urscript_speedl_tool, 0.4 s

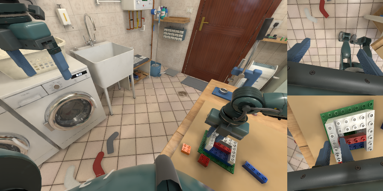R 286 412 212, 0 100 0, 78 0 -62, 22. L -275 152 269, 0 100 0, 99 0 -16, 110. Base. Camera 488, 0 66 75, 100 0 0

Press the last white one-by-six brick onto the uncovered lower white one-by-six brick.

speedl(in_tool([0.003, 0.005, -0.050, 0.00, 0.00, 0.00]), a=5) # right
rq_move(203) # right
speedl(in_tool([0.000, 0.000, 0.000, 0.00, 0.00, 0.00]), a=5) # left
rq_move(0) # left
set_base([0.000, 0.000, 0.000])
